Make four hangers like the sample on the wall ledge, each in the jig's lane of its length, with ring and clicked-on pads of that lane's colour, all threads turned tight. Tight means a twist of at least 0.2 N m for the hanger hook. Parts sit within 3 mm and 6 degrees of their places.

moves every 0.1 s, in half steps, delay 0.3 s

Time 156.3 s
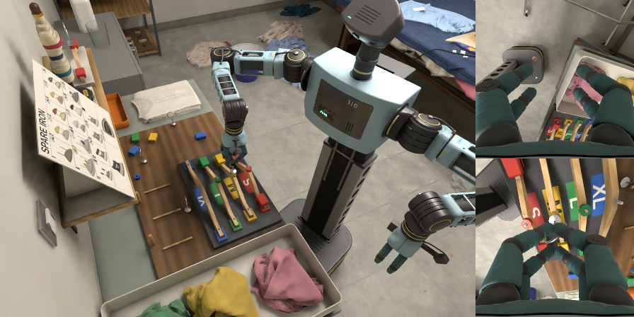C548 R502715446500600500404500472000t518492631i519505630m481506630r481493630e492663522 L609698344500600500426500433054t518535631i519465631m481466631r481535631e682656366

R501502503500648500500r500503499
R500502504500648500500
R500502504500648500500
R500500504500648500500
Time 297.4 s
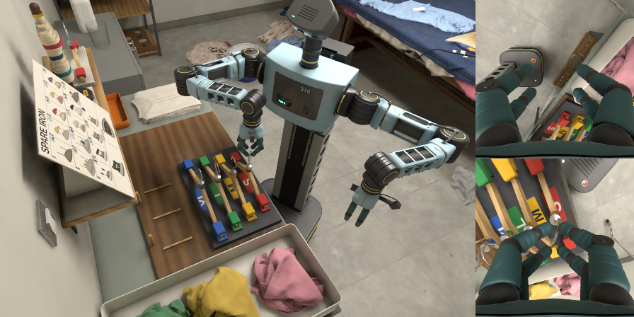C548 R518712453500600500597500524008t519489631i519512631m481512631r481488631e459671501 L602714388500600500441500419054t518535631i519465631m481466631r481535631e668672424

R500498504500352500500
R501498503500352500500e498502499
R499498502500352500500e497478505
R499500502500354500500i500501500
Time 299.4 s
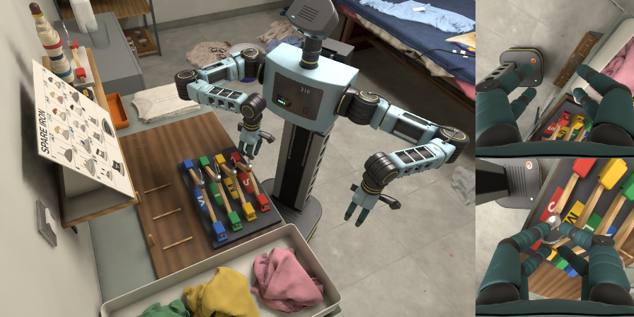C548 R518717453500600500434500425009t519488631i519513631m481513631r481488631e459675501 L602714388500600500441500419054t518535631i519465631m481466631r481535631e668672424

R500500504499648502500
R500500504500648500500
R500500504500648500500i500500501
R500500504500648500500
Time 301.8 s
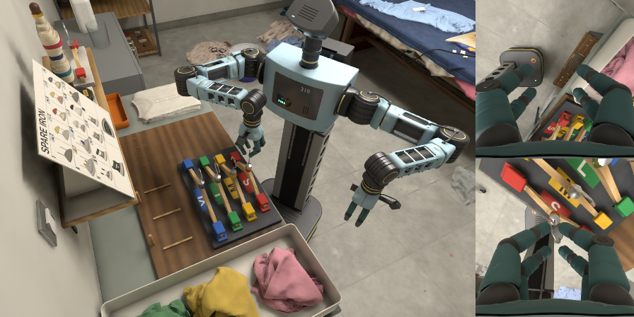C548 R518712453499600500406499534009t519488631i519513631m481513631r481487631e459671501 L602714388500600500441500419054t518535631i519465631m481466631r481535631e668672424

R498516503500354500500
R500524504500362500500
R500520504500402500500
R501510503500448500500
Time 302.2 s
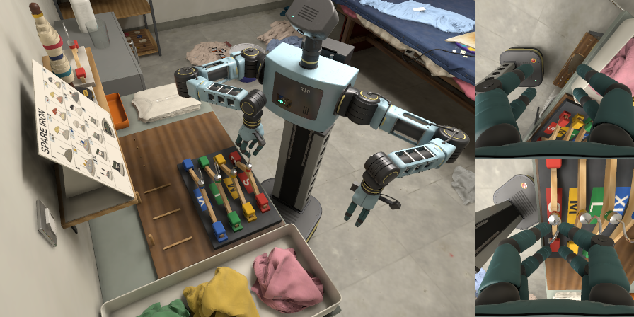C548 R518713453500600500415500448009t519488631i519513631m481513631r481487631e460672500 L602714388500600500441500419054t518535631i519465631m481466631r481535631e668672424

hold
hold
hold
R498502503500552500500t500505500i500495500m500494500r500504500
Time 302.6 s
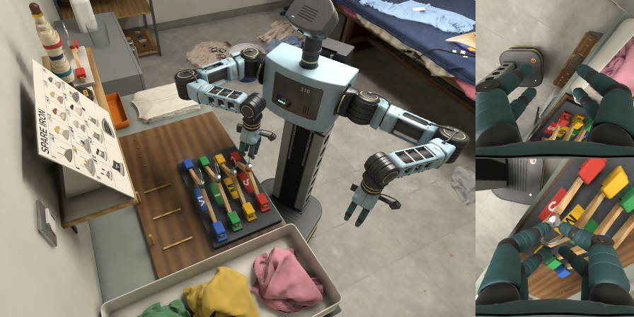C548 R517716453500600500463500407009t519488631i519513631m481513631r481487631e459675501 L602714388500600500441500419054t518535631i519465631m481466631r481535631e668672424

R498506503500600500500
R498506503498636499500t500505500i500495500r500504500
R501502503498644499500t500505500i500495500m500494500r500504500e499490502
R501500503500648500500i500496500r500504500
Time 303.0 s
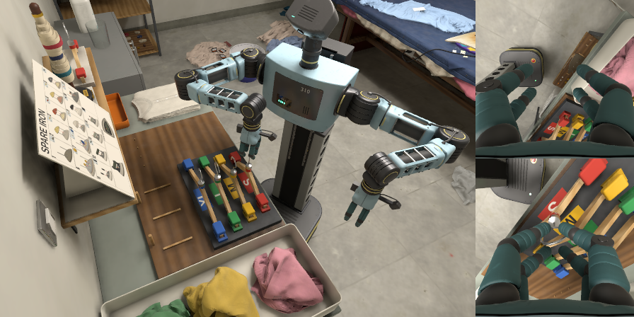C548 R517716453500600500451500413005t519490631i519511631m481511631r481489631e459675501 L602714388500600500441500419054t518535631i519465631m481466631r481535631e668672424

R501500503500648500500r500504501
R499500502500648500500t500504499i500494498m500495498r500504499
R501500503499648502500t500505498i500493497m500493497r500505498
R501500503499648502500t500504498m500494497r500504498
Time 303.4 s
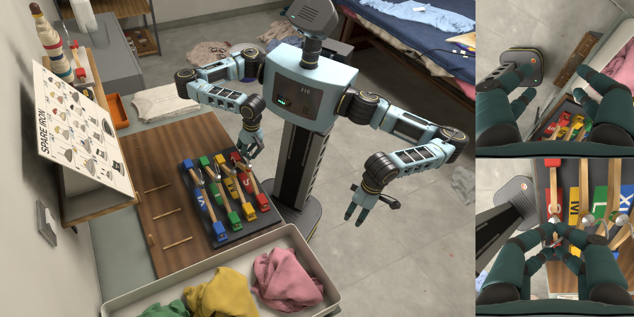C548 R517717453500600500402500482000t519494632i519507632m481506632r481492631e459673501 L602714388500600500441500419054t518535631i519465631m481466631r481535631e668672424

R501500503499648502500
R499500502500648500500t500504498
R499500502500648500500i500493497m500494497r500505498
R499500502500648500500t500505498m500493497
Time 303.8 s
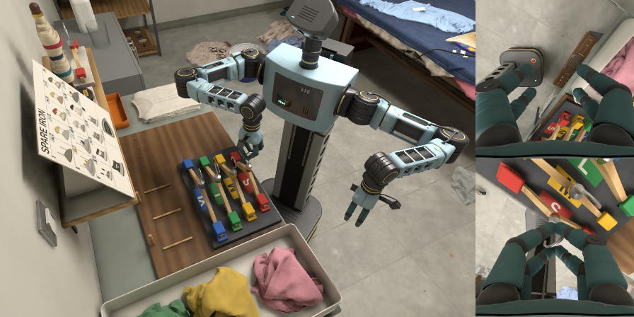C548 R518717453500600500417500556000t519495632i519507632m481506632r481493631e459673501 L602714388500600500441500419054t518535631i519465631m481466631r481535631e668672424

R501500503499648502500t500504498m500494497
R501500503499648502500
R501500503500632500500i500494497r500504498
R499494502498548499500
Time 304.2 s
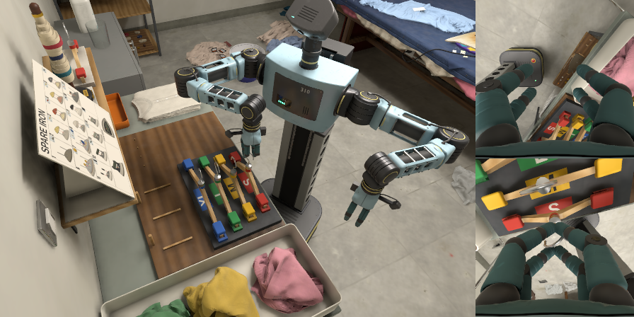C548 R517717453500600500504500600000t519495631i519507632m481506632r481493631e459672501 L602714388500600500441500419054t518535631i519465631m481466631r481535631e668672424

R498488503500454500500t500503498
R500480504500384500500
R501478503500360500500
R501480503500354500500
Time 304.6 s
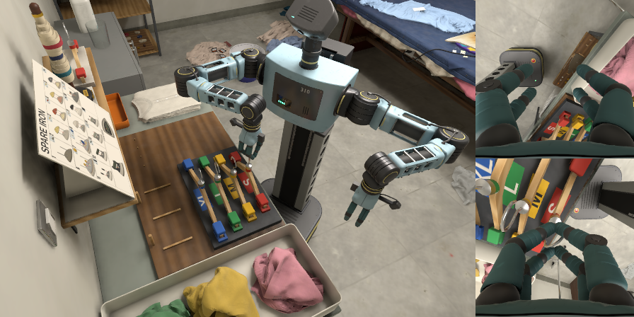C548 R518717453500600500561500579000t519495631i519507632m481506631r481493631e459672501 L602714388500600500441500419054t518535631i519465631m481466631r481535631e668672424

R500486504500352500500i500495498m500495498r500504498
R500492504500352500500t500503499
R500496504500352500500
R499498502500352500500e501500498
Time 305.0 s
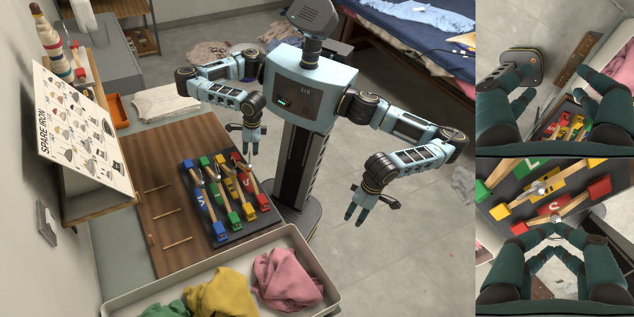C548 R518713453500600500479500598000t519494631i519506631m481505631r481493631e459672501 L602714388500600500441500419054t518535631i519465631m481466631r481535631e668672424

R499498502500352500500i500496498
R501498503500352500500e498486503
R500500504500352500500e497484505
R500502504500354500500t500502499r500503498
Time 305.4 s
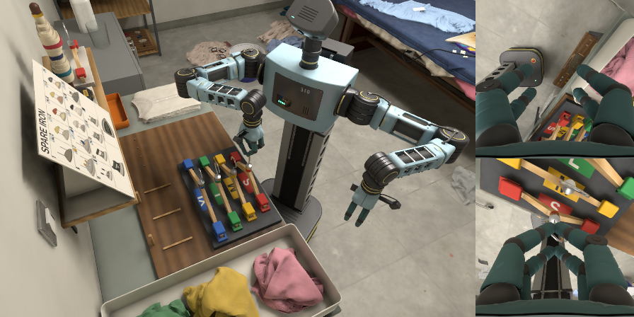C548 R517712453500600500416500554000t519494631i519506631m481505631r481493631e460672500 L602714388500600500441500419054t518535631i519465631m481466631r481535631e668672424

R499508502500354500500m500496498
R499518502500352500500
R499524502500368500500
R500522504500452500500i500496498m500496498
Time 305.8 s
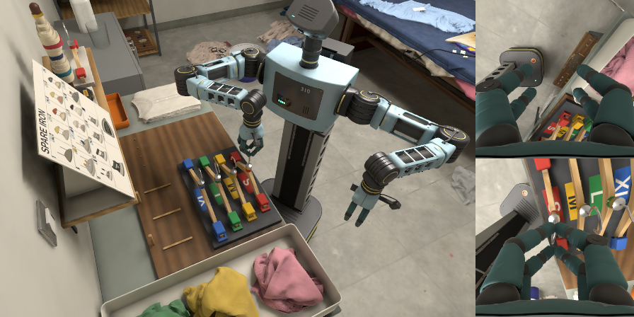C548 R518712453500600500405500468000t519494631i519507631m481505631r481493631e459670501 L602714388500600500441500419054t518535631i519465631m481466631r481535631e668671424

R500516504500548500500
R500508504500616500500
R499502502500640500500e496492502
R499500502498646499500
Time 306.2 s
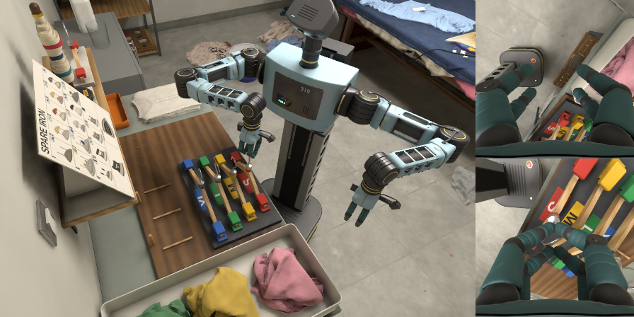C548 R518716453500600500450500413000t519494631i519507631m481505631r481492630e459673501 L602714388500600500441500419054t518535631i519465631m481466631r481535631e668671424

R499500502498648499500
R501500503500648500500i500497498
R501500503500648500500
R501500503500648500500
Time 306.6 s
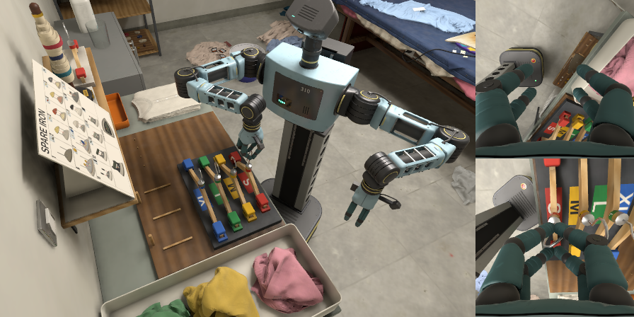C548 R517717453500600500402500482000t519494631i519506631m481505631r481493630e459672501 L602714388500600500441500419054t518535631i519465631m481466631r481535631e668672424

R501500503499648502500m500497498
R499500502499648502500
R499500502500648500500t500502499
R499500502500648500500r500502499
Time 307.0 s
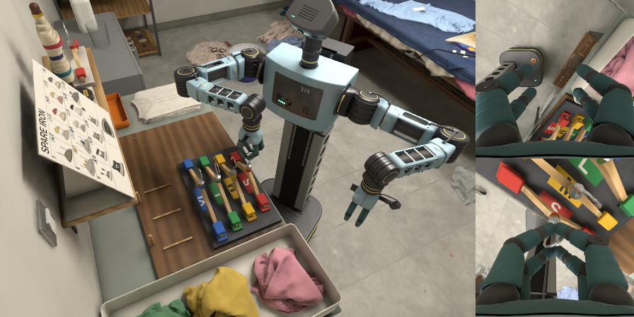C548 R518717453500600500418500557000t519494631i519507630m481505631r481493630e459672501 L602714388500600500441500419054t518535631i519465631m481466631r481535631e668672424

R501500503500648500500e500492500
R501500503500648500500
R501500503500632500500
R499494502500548500500
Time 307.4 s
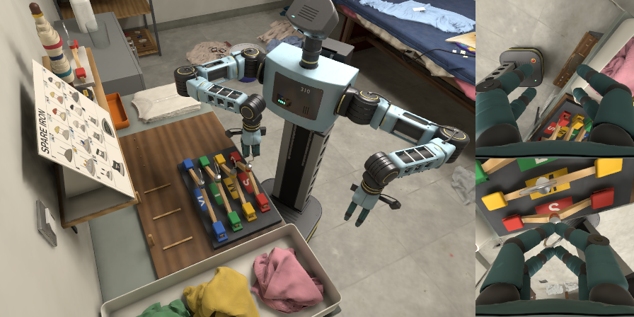C548 R517717453500600500493500600000t519494631i519507630m481506631r481493630e459671501 L602714388500600500441500419054t518535631i519465631m481466631r481535631e668672424

R499488502500454500500
R501480503500384500500
R501478503500360500500
R500480504500354500500
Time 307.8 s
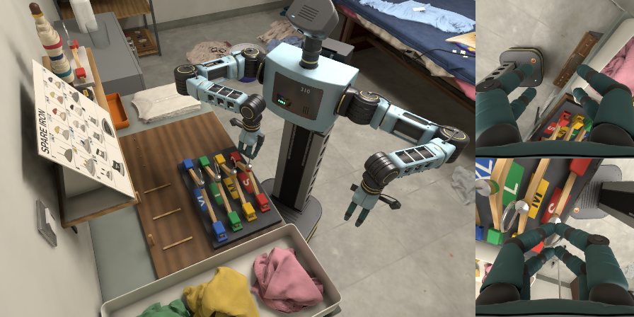C548 R517717453500600500558500582000t519494631i519507630m481506631r481493630e459670501 L602714388500600500441500419054t518535631i519465631m481466631r481535631e668672424

R500486504500352500500
R500490504500352500500e501500498
R499496502500352500500
R499498502500352500500t500501499
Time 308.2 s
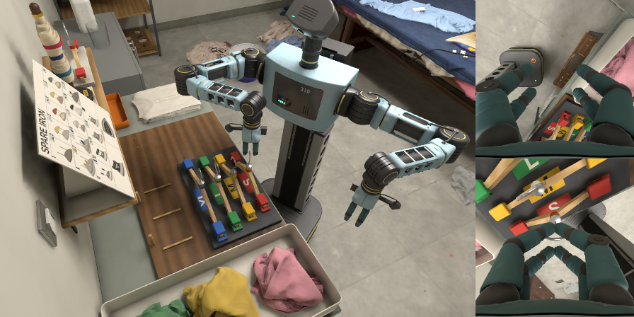C548 R518714453500600500491500600000t519494631i519507630m481506631r481493630e459670501 L602714388500600500441500419054t518535631i519465631m481466631r481535631e668672424

R501500503500352500500
R500498504500352500500
R500500504500352500500t500502499
R498502503500352500500
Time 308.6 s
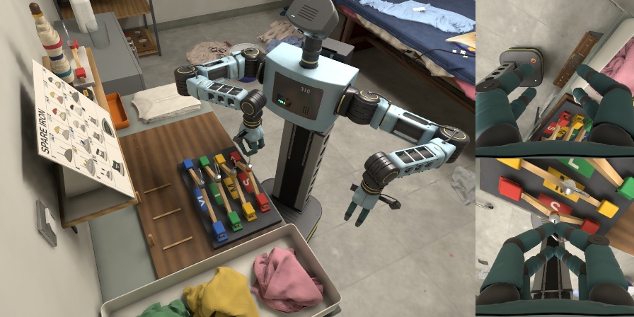C548 R517713453500600500416499555000t519494631i519507630m481506631r481493630e459670501 L602714388500600500441500419054t518535631i519465631m481466631r481535631e668671424

R499508502501354498500
R501518503501354498500
R501524503500362500500r500503499
R500520504500402500500
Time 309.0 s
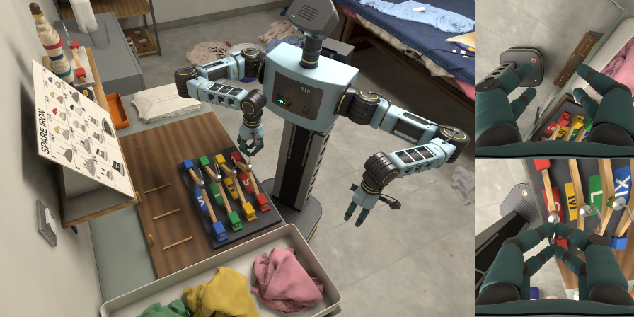C548 R517713453499600500405499468000t519493630i519507630m481506631r481493630e460672500 L602714388500600500441500419054t518535631i519465631m481466631r481535631e668671424

R498510503500448500500
hold
hold
Rm500496498
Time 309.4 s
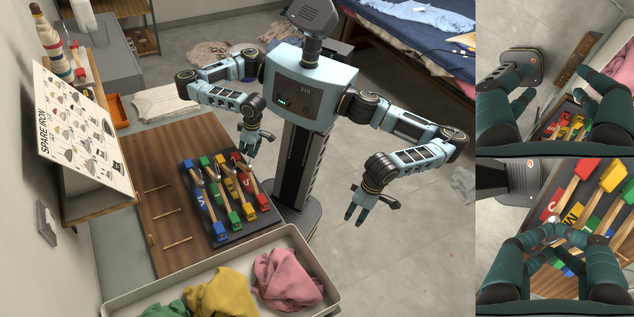C548 R518716453500600500460500408000t519493630i519507630m481506631r481493630e460675501 L602714388500600500441500419054t518535631i519465631m481466631r481535631e668671424

R501500503500510500500
R501502503500550500500
R501504503500598500500
R501504503498632499500e499494502
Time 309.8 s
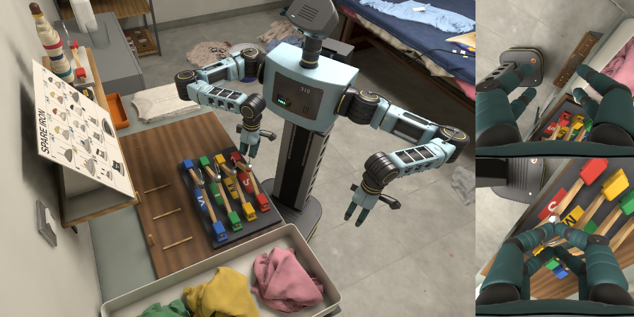C548 R517716453500600500464500407000t519493630i519507630m481506630r481492630e459675501 L602714388500600500441500419054t518535631i519465631m481466631r481535631e668671424

R500502504497644501500
R500500504499646502500
R499500502500648500500
R499500502500648500500
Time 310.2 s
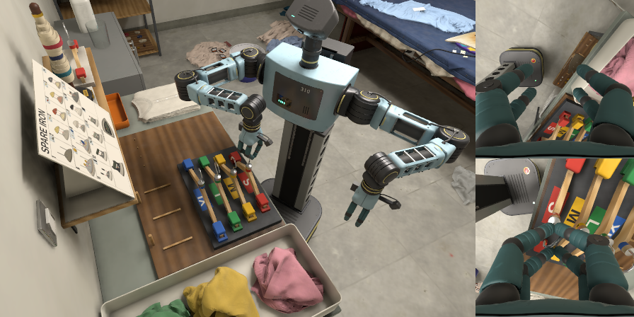C548 R518717453500600500426500433000t519493630i519506630m481506630r481493630e459675501 L602714388500600500441500419054t518535631i519465631m481466631r481535631e668672424

R499500502498648499500
R501500503499648502500
R501500503500648500500
R501500503500648500500r500502499
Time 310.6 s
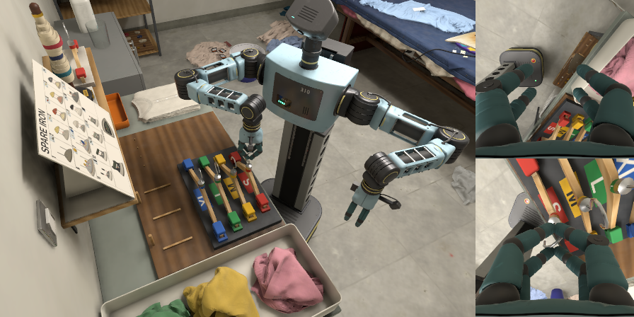C548 R517717453500600500404500527000t519493630i519507630m481506630r481493630e459674501 L602714388500600500441500419054t518535631i519465631m481466631r481535631e668672424

R499500502500648500500
R499500502499648502500
R499500502499648502500
R501500503500648500500
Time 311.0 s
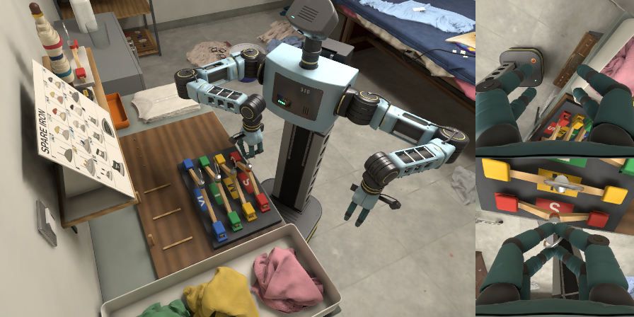C548 R518717453500600500451500587000t519493630i519507630m481506630r481493630e459674501 L602714388500600500441500419054t518535631i519465631m481466631r481535631e668672424

R501500503500632500500m500497498
R501494503500548500500
R501488503500454500500
R499482502500384500500
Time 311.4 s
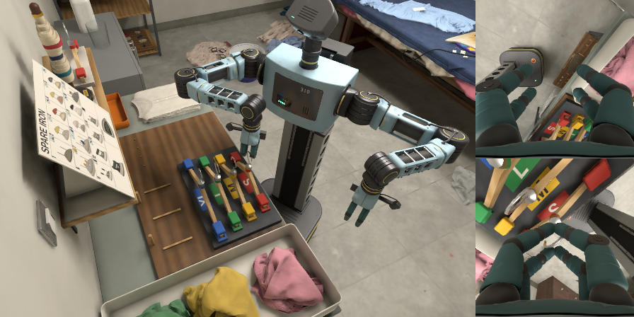C548 R517717453500600500537500593000t519493630i519507630m481506630r481493630e459673501 L602714388500600500441500419054t518535631i519465631m481466631r481535631e668672424

R498478503500360500500
R500480504500354500500e501492498
R501484503500352500500
R501490503500352500500
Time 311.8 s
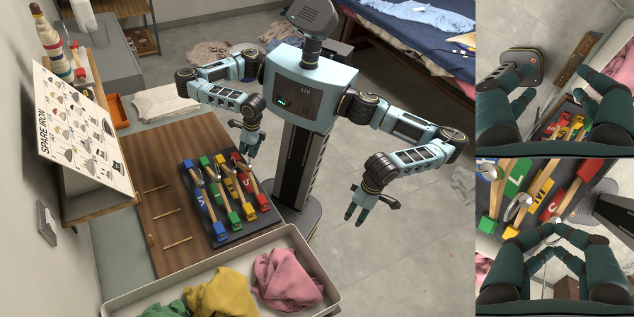C548 R518716453500600500534500594000t519493630i519507630m481506630r481493630e459673501 L602714388500600500441500419054t518535631i519465631m481466631r481535631e668672424

R501496503500352500500
R500498504500352500500e500496504
R500500504500352500500m500496499e497484505
R498500503500352500500
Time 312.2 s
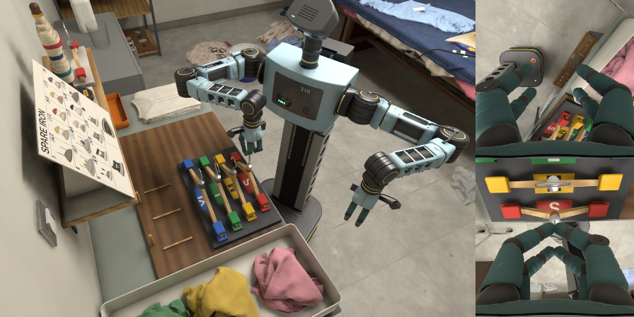C548 R518713453499600500448500586000t519493630i519507630m481506630r481493630e460672500 L602714388500600500441500419054t518535631i519465631m481466631r481535631e668672424

R498500503500352500500
R499502502501354498500
R499508502501354498500
R501516503500352500500
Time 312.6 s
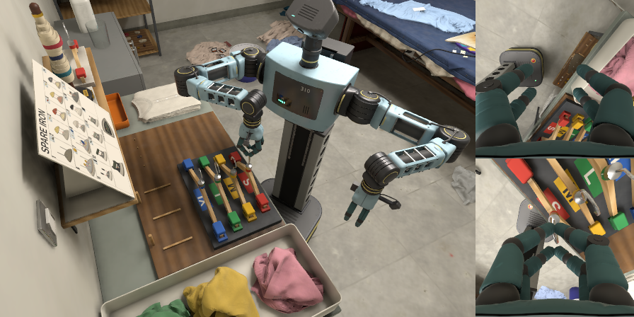C548 R518713453499600500401499513000t519493630i519507630m481506630r481493630e459670501 L602714388500600500441500419054t518535631i519465631m481466631r481535631e668671424

R501524503500368500500
R500522504500452500500i500497499
R498516503500548500500
R498508503500616500500e499496502
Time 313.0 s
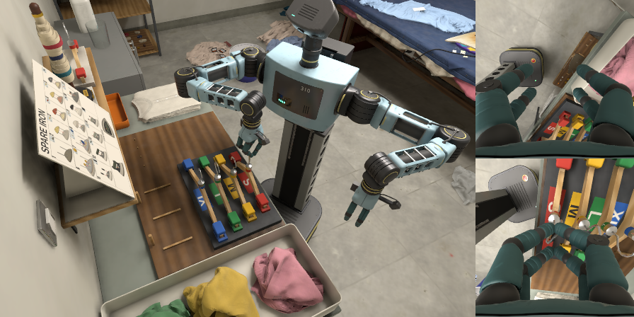C548 R517714453500600500428500431000t519493630i519507630m481506630r481492630e459673501 L602714388500600500441500419054t518535631i519465631m481466631r481535631e668671424

R501502503500640500500
R501502503500646500500
R501500503499648502500
R499500502497648501500
